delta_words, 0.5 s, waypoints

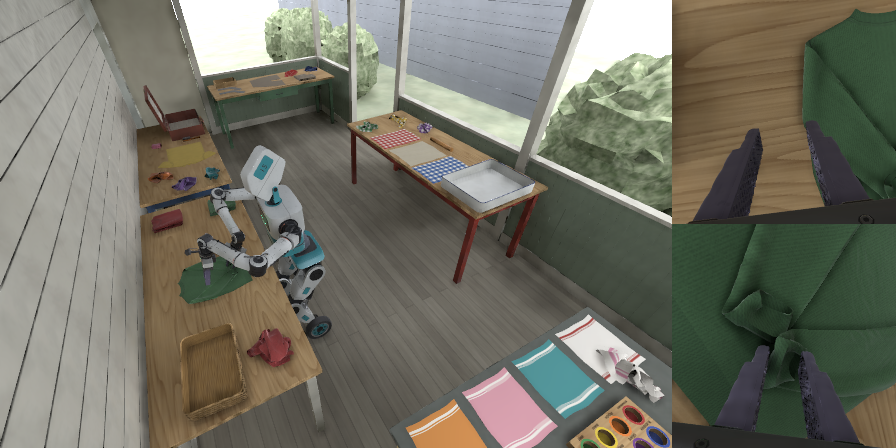R -734 1471 1413, -41 91 4, -91 -41 9, 30. L -756 1308 1154, -23 97 -11, -45 0 89, 44. Base. Camera 1506, -3 64 77, 100 5 0

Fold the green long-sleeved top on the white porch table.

R right 20 up 1 near 1 tipaway 0 L right 0 B500500500
